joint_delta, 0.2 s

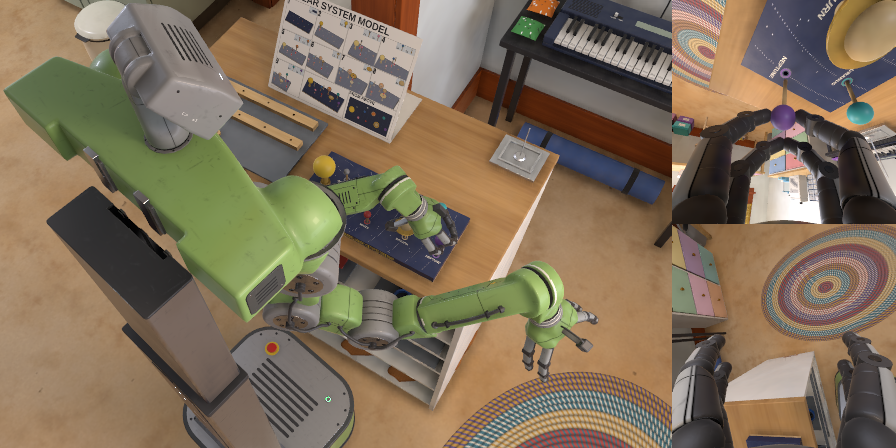R joints 52 -11 56 84 132 132 -94, 378 -574 1076, 26 -33 -91, -96 6 -29, 126, tips 18 -74 147, 18 74 147, -18 74 147, -18 -74 147. L joints -48 14 15 81 151 94 63, 480 -236 968, 37 -38 -84, 72 69 1, 23, tips 18 18 146, 18 -21 145, -18 -5 145, -18 5 145. Torso joints 813. Base. Camera -215 -575 2260, 36 37 -85, 67 -74 -3

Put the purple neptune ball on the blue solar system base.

R500499500501500500500500 L504486503513506506496485t500479491i500530486m500527482r500473482 B500500500
